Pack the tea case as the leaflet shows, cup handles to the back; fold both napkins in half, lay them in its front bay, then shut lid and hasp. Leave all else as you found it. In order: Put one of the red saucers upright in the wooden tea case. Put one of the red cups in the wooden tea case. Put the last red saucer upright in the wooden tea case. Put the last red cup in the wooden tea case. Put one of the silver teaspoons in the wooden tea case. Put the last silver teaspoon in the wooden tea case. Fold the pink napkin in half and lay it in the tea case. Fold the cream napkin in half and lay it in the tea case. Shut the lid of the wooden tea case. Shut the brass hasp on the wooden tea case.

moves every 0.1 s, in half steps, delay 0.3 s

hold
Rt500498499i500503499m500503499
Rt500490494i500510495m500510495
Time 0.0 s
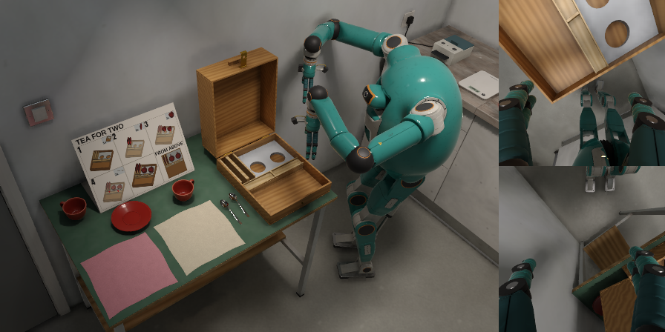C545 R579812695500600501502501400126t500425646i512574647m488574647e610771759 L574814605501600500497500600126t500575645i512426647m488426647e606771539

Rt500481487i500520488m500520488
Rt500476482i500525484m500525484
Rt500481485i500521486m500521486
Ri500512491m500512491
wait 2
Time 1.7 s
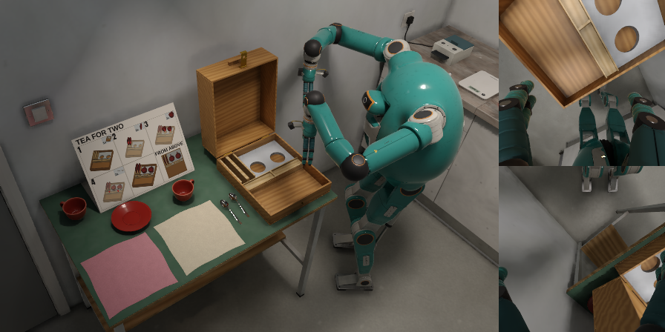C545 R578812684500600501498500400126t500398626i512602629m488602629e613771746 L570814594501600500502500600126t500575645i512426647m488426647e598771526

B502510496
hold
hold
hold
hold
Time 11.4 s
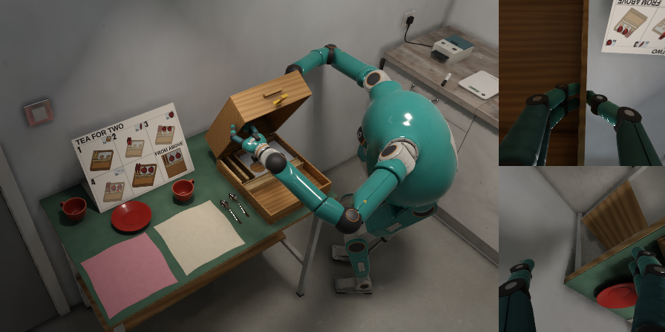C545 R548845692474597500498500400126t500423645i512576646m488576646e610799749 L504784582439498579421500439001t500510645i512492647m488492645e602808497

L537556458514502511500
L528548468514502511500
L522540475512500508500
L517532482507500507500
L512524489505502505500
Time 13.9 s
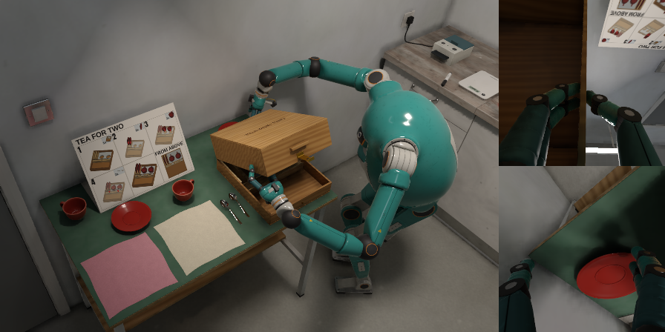C545 R515848679475597498505500400126t500423644i512576646m488576646e587805725 L520808561442471576421500439001t500510645i512492647m488492646e624848507

R452506463t500498499i500502499m500502499
R459508467t500491494i500509494m500509494
R464506474t500492494i500508494m500508494
R479502486
Rt500496497
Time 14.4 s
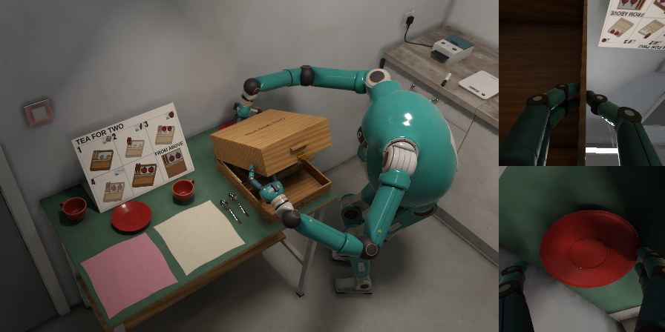C545 R501850668475597498505499400126t500416641i512582642m488582642e578804708 L520808561442471576421500439001t500510645i512492647m488492646e624848507

hold
hold
hold
Li500521488m500516493
hold
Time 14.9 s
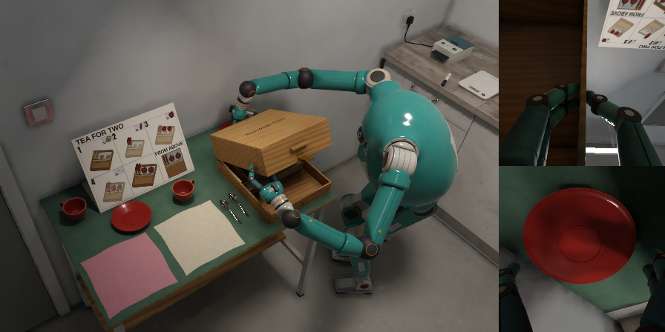C545 R498851666474597498505499400126t500409635i512590636m488590636e576804705 L520808561442471576421500439001t500510645i512492647m488492646e624848507

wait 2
R502502502
R505506503
R505510503
R505510503
R505510503
R502510502
R502510500
R502512500
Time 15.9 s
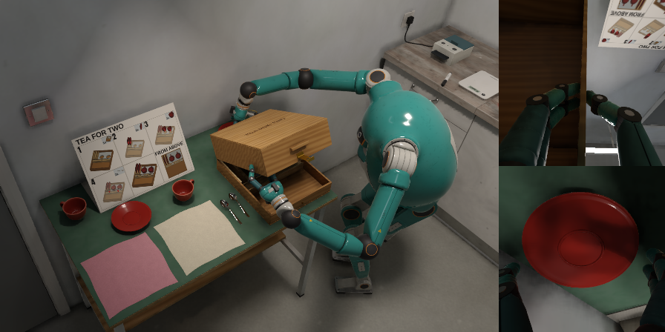C545 R499853667474597498505499400126t500409635i512590636m488590636e577806706 L520808561442471576421500439001t500510645i512492647m488492646e624848507

R500512500
R500510500
R500510500
R500512500
R500512502
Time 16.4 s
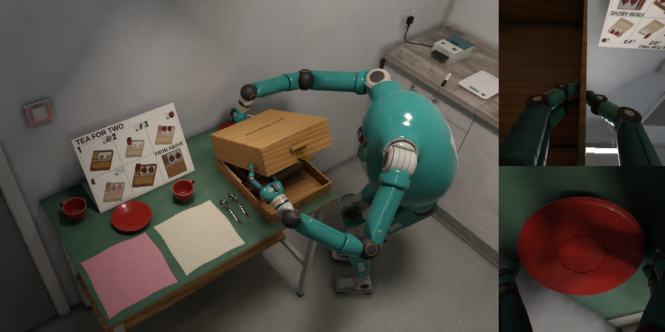C545 R499856667474597498505499400126t500409635i512590636m488590636e578807706 L520808561442471576421500439001t500510645i512492647m488492646e624848507

R502512502
R500500500 L500500500500500500500
R500498500i500499501
hold
Ri500499501 L500498502
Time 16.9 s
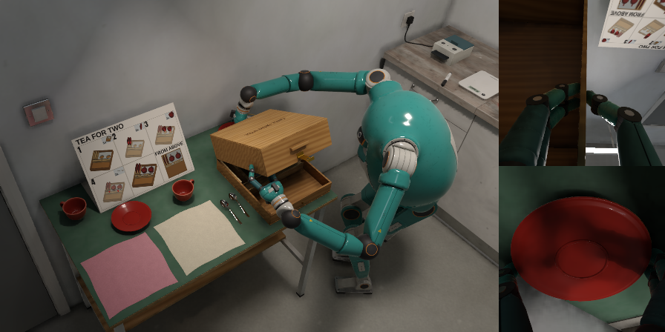C545 R499858667474597498505499400126t500409635i512591635m488590636e578808706 L520808561442471576421500439001t500510645i512492647m488492646e624848507

hold
Ri500498501
Ri500498502
R502496502
R502492502t500501501 Lt500474484i500522487m500515494
R500492502t500505504i500493505m500496503
R500494500i500493505
Rt500506504i500493504m500496503
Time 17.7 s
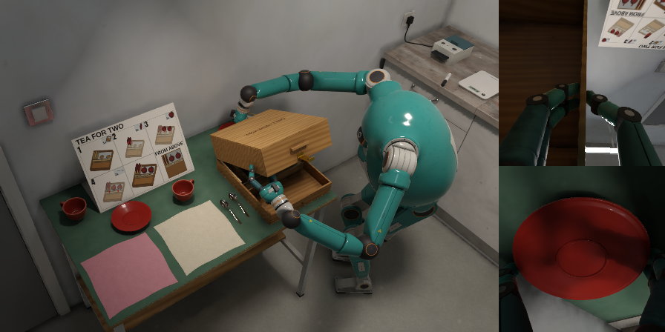C545 R499857667474597498505499400126t500409635i512590637m488590636e578808706 L520808561442471576421500439001t500510645i512492647m488492646e624848507

Rt500506504i500496502m500496503
Rt500506504i500499501m500496503
Rt500501500m500496503
Rt500499499i500499500m500496503
Rm500495503
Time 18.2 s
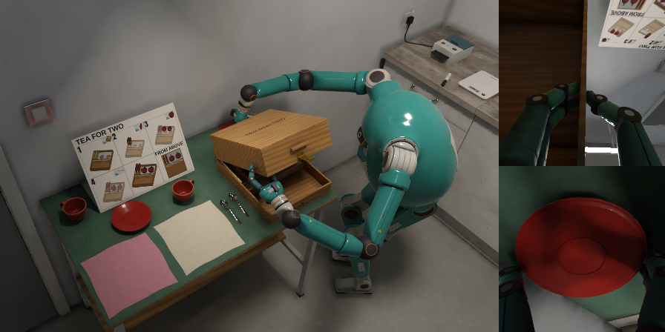C545 R499856667474597498505499400126t500416640i512585640m488584640e578807706 L520808561442471576421500439001t500510645i512492646m488492646e624848507

Rt500505503i500493503m500498501
Rt500512505i500489505m500493502
Rt500518508i500485507m500488505
Ri500485507m500487505
hold
R500494502t500515506i500485506
R500482502
R510470508
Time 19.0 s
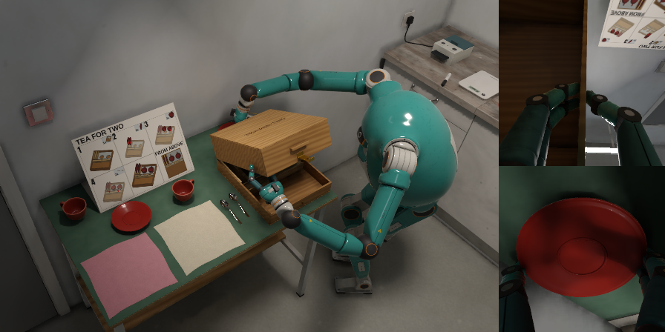C545 R499856667474597498505499400126t500418641i512583641m488581642e578807706 L520808561442471576421500439001t500510645i512492646m488492646e624848507

R524466518
R543472532
R560478545
R572484555 L499494506498500498500
R579488560 L498484511495500497500
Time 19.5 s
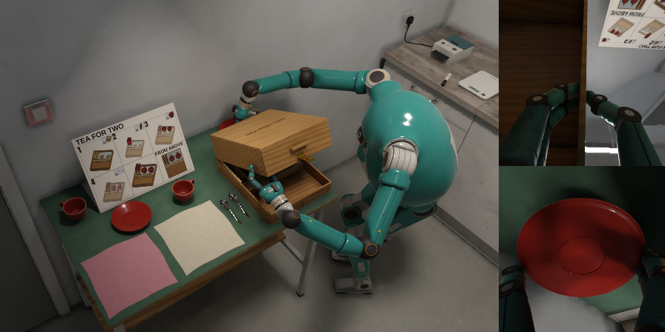C545 R503850670474597498505500400126t500418641i512582642m488580643e580806713 L520808561442471576420500439001t500510645i512492646m488492646e624848507

R583490561 L493476518493502495500
R584490563 L490468522491502496500
R588486552e567480572 L487462527489500494500
R592480535t500515506i500487505m500487505e563472561 L484456532488500492500
R594474514e557470550 L478450541486500489500
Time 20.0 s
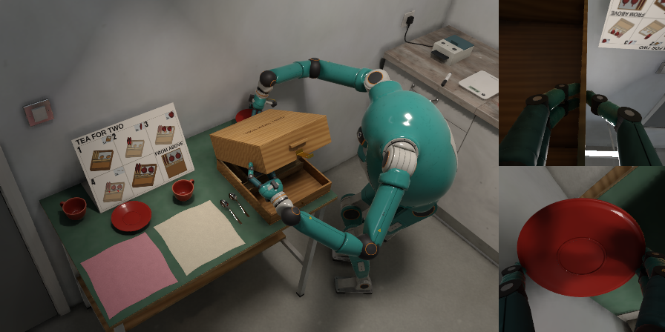C545 R524847685474596499505500400126t500418641i512582642m488580643e596805736 L518805563442474577420500440001t500510645i512492646m488492646e621842503

R593472494 L471444549483500487500
R577472485 L466444556483502487500
R558478486 L463446560484500489500
R535488493 L459450563486500491500
L458456565488500492500
